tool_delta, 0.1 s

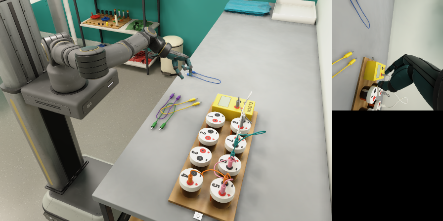R 76 563 920, 32 77 -55, 91 -9 40, 13, tips 13 22 105, 12 58 105, 6 37 62. Base. Camera 730, -1 63 78, 100 1 0

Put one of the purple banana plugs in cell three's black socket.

R514491510515530515499t500500500i500500500m500500500 B500500500
